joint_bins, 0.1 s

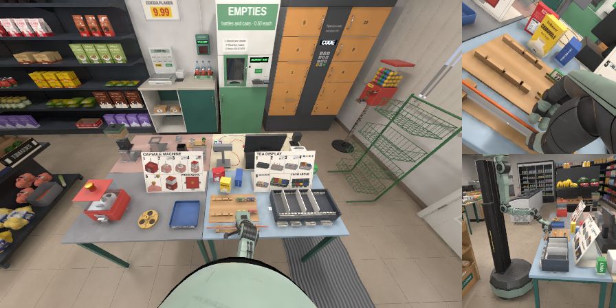R joints 8 -11 103 11 -56 -18, 495 -5 39, 0 0 -100, 99 13 0, 13, tips 19 40 149, 31 72 150, 8 73 150, -13 48 80. Torso joints 746. Base. Head 6 43. Camera 113 8 975, 73 7 -68, 10 -100 0

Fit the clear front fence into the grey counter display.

128 129 126 128 129 128 8 128 129 128 128 127 128 128 127 128 128 128 128 128 128 128 128 128 128
